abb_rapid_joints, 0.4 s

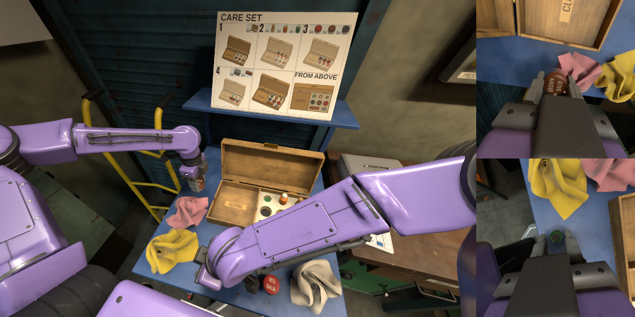R joints 134 -4 69 128 -74 -31 48, 211 142 901, 1 43 -90, 100 -1 0, 37. L joints 143 54 33 117 -44 -83 -20, 445 268 926, 0 0 -100, -100 -3 0, 44. Torso joints 692. Base. Camera 129 23 1412, 69 20 -69, 27 -96 0
T_ROB_R: MoveAbsJ [134.0,-3.9,69.4,127.7,-74.3,-31.2,47.7], vmax, fine, tool0;
T_ROB_R: g_MoveTo 36.7;
T_ROB_L: MoveAbsJ [143.4,54.2,33.1,117.3,-43.8,-82.9,-20.2], vmax, fine, tool0;
T_ROB_L: g_MoveTo 43.8;
Set_torso [691.7];
Set_base [0.0,0.0,0.0];

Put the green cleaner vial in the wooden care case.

T_ROB_R: MoveAbsJ [133.8,-7.1,67.4,126.6,-78.7,-28.5,50.4], vmax, fine, tool0;
T_ROB_R: g_MoveTo 33.7;
T_ROB_L: g_MoveTo 37.9;
Set_base [-0.2,0.0,0.0];
